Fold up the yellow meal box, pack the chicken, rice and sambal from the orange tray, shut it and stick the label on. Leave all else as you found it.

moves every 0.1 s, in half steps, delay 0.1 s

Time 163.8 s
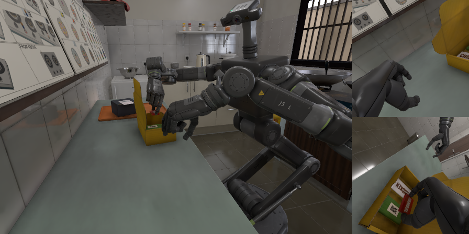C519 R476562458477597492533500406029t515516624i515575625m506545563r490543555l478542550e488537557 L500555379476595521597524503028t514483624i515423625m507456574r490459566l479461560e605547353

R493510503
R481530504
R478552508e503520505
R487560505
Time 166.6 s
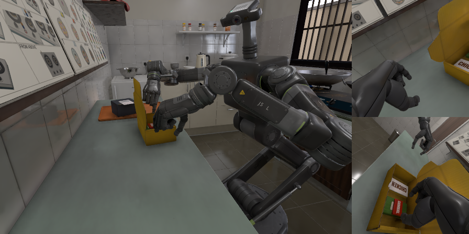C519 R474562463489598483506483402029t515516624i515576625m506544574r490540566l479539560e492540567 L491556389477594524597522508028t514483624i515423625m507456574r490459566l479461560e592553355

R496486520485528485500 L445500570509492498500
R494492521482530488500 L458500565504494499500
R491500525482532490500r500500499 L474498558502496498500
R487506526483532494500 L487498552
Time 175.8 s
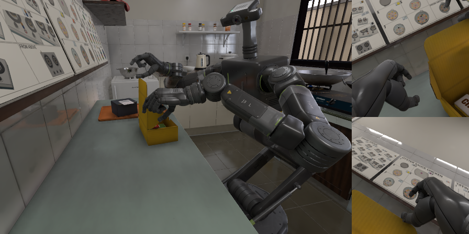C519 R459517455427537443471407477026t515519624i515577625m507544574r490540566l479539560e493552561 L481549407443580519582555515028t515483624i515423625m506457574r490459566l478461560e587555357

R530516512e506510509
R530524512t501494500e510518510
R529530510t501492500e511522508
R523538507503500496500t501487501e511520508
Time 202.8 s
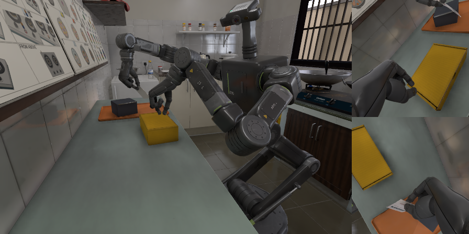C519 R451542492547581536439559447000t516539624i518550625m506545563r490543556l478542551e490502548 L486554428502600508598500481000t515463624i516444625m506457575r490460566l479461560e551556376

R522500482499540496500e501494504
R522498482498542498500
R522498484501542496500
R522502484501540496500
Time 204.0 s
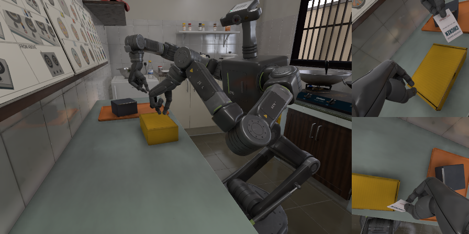C519 R464543480563576484425565511000t516539624i518550625m506545563r490543556l478542551e492499553 L486554429502600508598500481000t515463624i516444625m506457575r490460566l479461560e551556376

R524500482501542496500
R522500482501540496500
R522500482499540496500
R522502480499540496500e504488499
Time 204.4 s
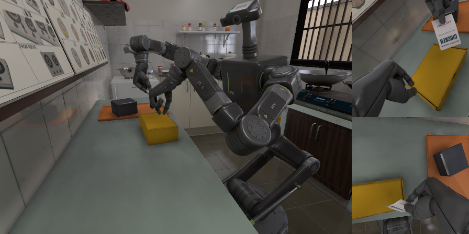C519 R468544475558574466433567532000t516539624i518550625m506545563r490543556l478542551e493498554 L486554429502600508598500481000t515463624i516444625m506457575r490460566l479461560e551556376

R524502474499540496500
R525502466499540496500
R526504461499540496500
R525504458499540496500
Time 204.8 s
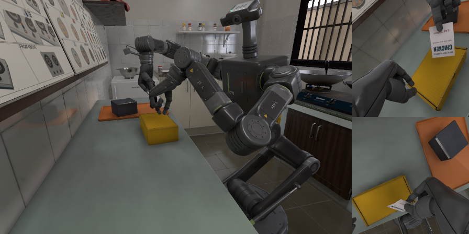C519 R472544469548572450447569549000t516539624i518550625m506545563r490543556l478542551e493496554 L486554429502600508598500481000t515463624i516444625m506457575r490460566l479461560e551556376

R523504458497542495500
R523504460497542495500
R523504460499540496500e504484472
R520504461499536496500
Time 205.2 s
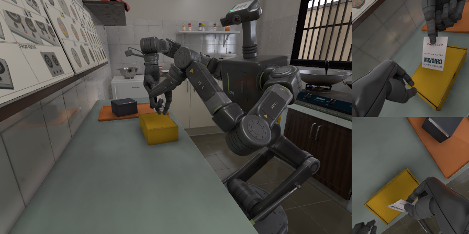C519 R476546460533570437465571561000t516539624i518550625m506545563r490543556l478542551e493495549 L486554428502600508598500481000t515463624i516444625m506457575r490460566l479461560e551556376

R515502475498522498500
R506500493
hold
hold
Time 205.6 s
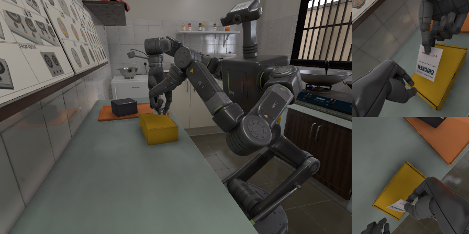C519 R479547454523570432477572566000t516539624i518550625m506545563r490543556l478542551e494492545 L486554428502600508598500481000t515463624i516444625m506457575r490460566l479461560e551556376

hold
hold
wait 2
R500498500500502500500
hold
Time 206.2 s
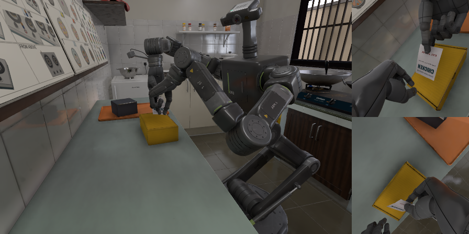C519 R478546454524569432477572566000t516539624i518550625m506545563r490543556l478542551e494492545 L486554428502600508598500481000t515463624i516444625m506457575r490460566l479461560e551556376

hold
hold
R502512500504506493500
R502528498508512483500t504510497
R501536496509514477500
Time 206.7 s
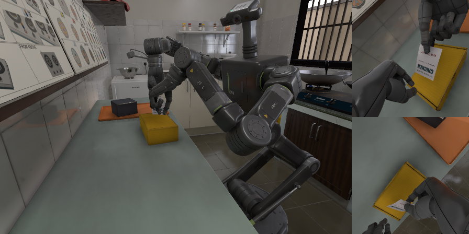C519 R478547454523570432480572567000t516539624i518550625m506545563r490543556l478542551e494493545 L486554428502600508598500481000t515463624i516444625m506457575r490460566l479461560e551556376

R498534498506514479500 L499500504
R496530507503510486500 L495508524
R496528518 L488518547
R495528524500500500500 L483528562
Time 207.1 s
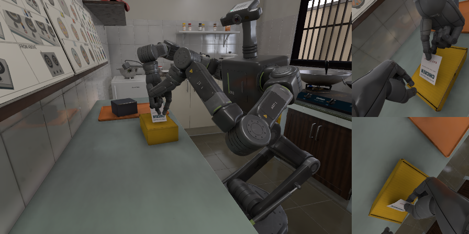C519 R478555454527569433496570571000t516539624i518550625m506545563r490543556l478542551e491498541 L486555430502600508598500481000t515463624i516444625m506457575r490460566l479461560e550556377

R495528524 L481532561
R494528519 L486536548
R497526516e496508509 L491538533
R500516508 L496530518
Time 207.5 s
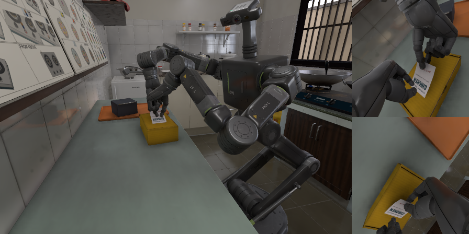C519 R476561458527569433497570571000t516539624i518550625m506545563r490543556l478542551e490501545 L482561442502600508598500481000t515463624i516444625m506457575r490460566l479461560e546560384

R502504502 L498524508
L501516504
Rt503508497i501492497 L502516502
Rt501503499i500497499 L502514500
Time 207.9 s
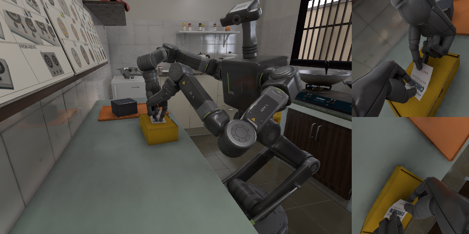C519 R476563459527569433497570571000t516539624i518550625m506545563r490543556l478542551e490501546 L481567444501600508598501481000t515463624i516444625m506457575r490460566l479461560e546563385

R500496500t500499500i500501500
R500494500t500498500i500501500
R500492500t500498500i500502500 Li500498501
Rt501497500i500502500
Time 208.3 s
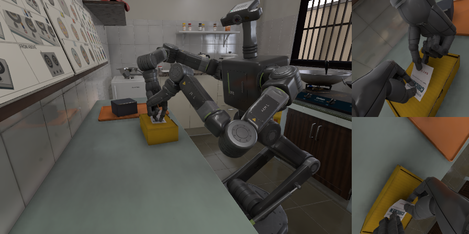C519 R476563459527569433497570571000t516538624i518551625m506545563r490543556l478542551e490501545 L481567444500600509598501481000t515463624i516445625m506457575r490460566l479461560e546563385

R502492502t500494500i499508500m500500502r500499501l500499501 Li500497501
Rt499496500i498510499m500499506r500497503l500500503 Li499496501
Ri498510499r500498506l500499504 Lt499499500
Ri498508499m500500505l501498506
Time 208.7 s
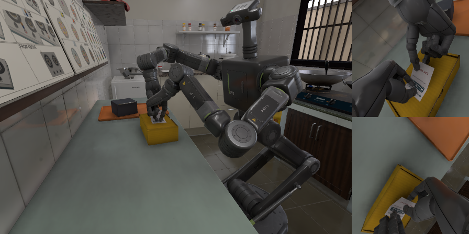C519 R476562458527569433496570571003t516533624i517558625m506545565r490542557l478542552e490501545 L481567444500600509598501481000t515463624i517445625m506457575r490460566l479461560e546563385

Ri497505500m500501504r500500503
Rr500500502l500499502 Li499495502
Rr500500502l500500502
Ri499500500m500500502r500500502 Lt500500501i498495502
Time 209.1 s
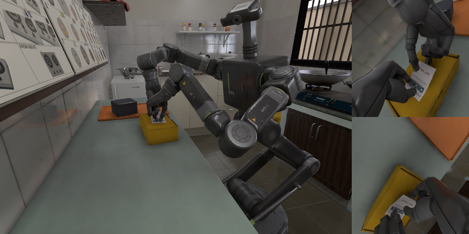C519 R476562459527569433496570571007t515533624i515565625m507545571r490540562l479540557e490501545 L481567444500600509598501480000t514462624i516445625m506457575r490460566l479461560e546563385

Rr500500502 Li498494502
R498498508i499498500r500500502 Lt501500500
R498498510m500499501r500500502l501499501 Lt501500500i498493501
R495498513i499498500 Li498492501
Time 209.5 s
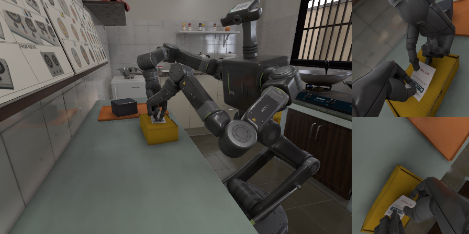C519 R476562459527569433496570571007t515533624i515564625m507544573r490540565l478540559e491501546 L481566444500600509598502480000t514462625i516446626m506457575r490460566l479461560e546563385

R495496513i500498500m500499501
R498496510 Lt500501500
R498498510 Li498492502
R498498510i500499500
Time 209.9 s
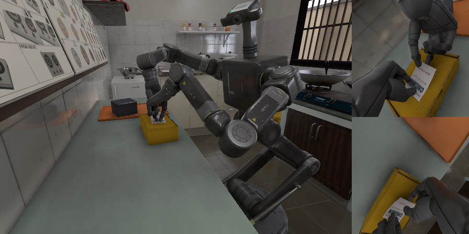C519 R475562462527569433497570571005t515533624i515562625m507543574r490540566l479539560e491501548 L481567444500600509598501480000t515462624i516445625m506457575r490460566l479461560e546563385

R498498512
R496496518 Lt501502500i498491502
R494496519
hold
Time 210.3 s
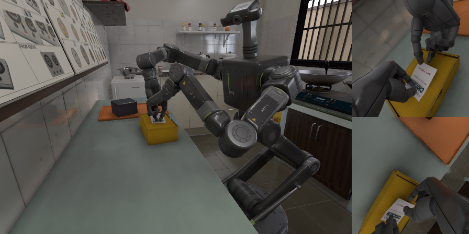C519 R475562464527569433497570571005t515533624i515562625m507543574r490540566l479539560e491501550 L481567444500600509598502480000t515462624i516445625m506457575r490460566l479461560e546563385

hold
Li498490502
hold
hold
R495488515500488508500 Lt499501500i498492502
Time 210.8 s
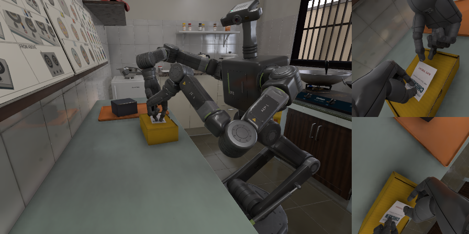C519 R474562466527569433497570571005t515533624i515561625m507543574r490540566l479539560e491502551 L481567444500600509598502480000t516463624i516445625m506457575r490460566l479461560e546563385

R490476531501474516500 L502510498t500496499i500501500m500500499l500500499
R488470538502468521500 L502496500t500492498i501507498m500500497r500500497l500500498
R488472538502468521500t500496500i500503500 L501482506t501490497i502509497l500500497
R489472543504468519500t500490500i500509500e514484531 L495478524t500502501i500498501m500500501r500500501l500500501
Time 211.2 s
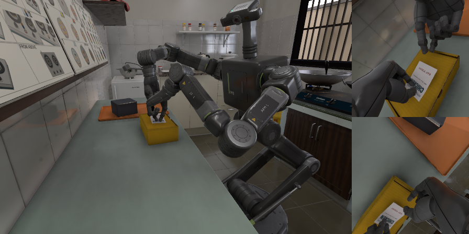C519 R472558471530572437480569570005t515533624i515561625m507543574r490540566l479539560e492500555 L481567444501600509598501481000t515460623i516446625m507457574r490460565l479461559e546563385

R490472549505466517500t500487500i500513500e516482532 L490486539r500500502
R491474555509466516500 L493504533l500500502
R490478559512466513500 L497514516
R490476559514466513500 L500518502
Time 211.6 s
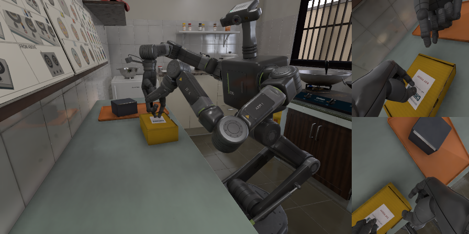C519 R470553481534578448456562564022t515521624i515573625m507543574r490540566l479539560e496497562 L479565450502600508598500481000t515462624i516444626m506457574r490460566l479461560e542561390

R490478559514466513500 L500512500
R490478559514466513500 L502494502
R490480557514466511500 L500480510i499499500
R491480555514468511500e518492530 L492480527
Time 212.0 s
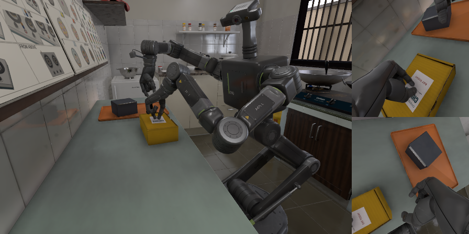C519 R467549494537586464435552556025t515519624i515575625m507543574r490540566l479539560e499496569 L479566451501600508598500481000t515462624i516444626m506457575r490460566l479461560e542562390

R494480550512472511500 L488490538
R498486530507484507500 L492506531
R500494512 L497514516
L502520502
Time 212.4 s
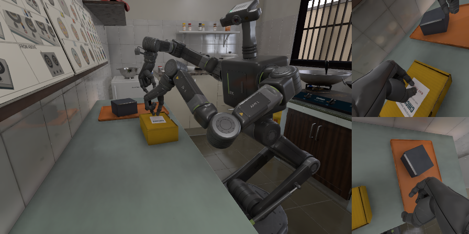C519 R465546505537590478422543546025t515519624i515575625m507543574r490540566l479539560e502495575 L476564457502600508598500480000t515462624i516444626m506457575r490460566l479461560e538560395

R503498496500500500500 Lt500503500i500498500
L504484491t500508500i499491500
L507458485t500514500i499483499
L518438471t500516500i499482499
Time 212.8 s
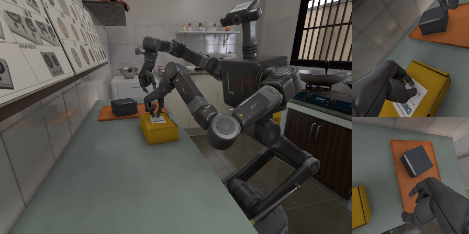C519 R465546505537590478422543546025t515519624i515575625m507543574r490540566l479539560e502495575 L476566458502600508598500480001t515465624i516442625m507457575r490460566l479461560e538561395

R502498498 L531438457499500504500i500488500
L550448437501498506500i500496501
L563460421500498508500e551482421
L571468411498500510500i500501500e571476404
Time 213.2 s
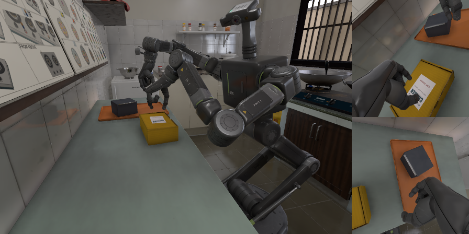C519 R465546505537590478422543546025t515519624i515575625m507543574r490540566l479539560e502495575 L482554449499600508598503481024t515480624i515425625m507456575r490460566l479461560e540557389

L571468411498500510500e577482414
L573470411498500508500
L571470414500500508500
L563472423498500508500
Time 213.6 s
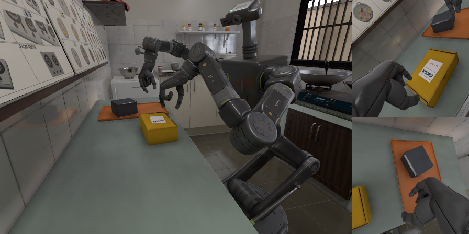C519 R465546505537590478422543546025t515519624i515575625m507543574r490540566l479539560e502495575 L496548431492599507598510482025t515481624i515426625m507456575r490460566l479461560e555553371

L552478435499500506500
L532486464
L513494486500500500500
hold
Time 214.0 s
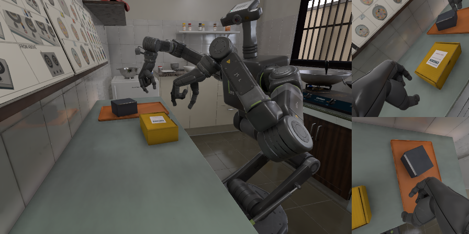C519 R465546505537590478422543546025t515519624i515575625m507543574r490540566l479539560e502495575 L506544418487599507597514482025t515481624i515426625m507456575r490460566l479461560e569552362

hold
hold
hold
hold
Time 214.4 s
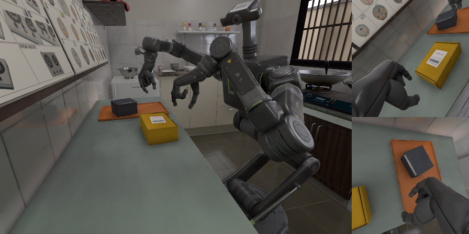C519 R465546505537590478422543546025t515519624i515575625m507543574r490540566l479539560e502495575 L506544418487599507597514482025t515481624i515426625m507456575r490460566l479461560e569552362

hold
hold
hold
hold
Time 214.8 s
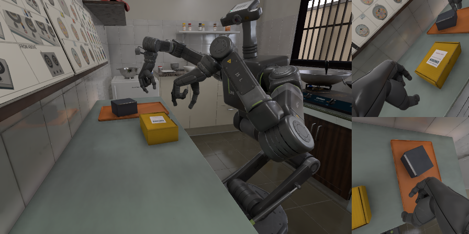C519 R465546505537590478422543546025t515519624i515575625m507543574r490540566l479539560e502495575 L506544418487599507597514482025t515481624i515426625m507456575r490460566l479461560e569552362

hold
hold
hold
hold
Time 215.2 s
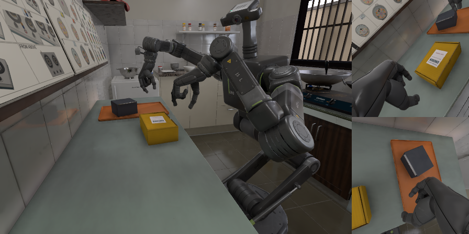C519 R465546505537590478422543546025t515519624i515575625m507543574r490540566l479539560e502495575 L506544418487599507597514482025t515481624i515426625m507456575r490460566l479461560e569552362

done
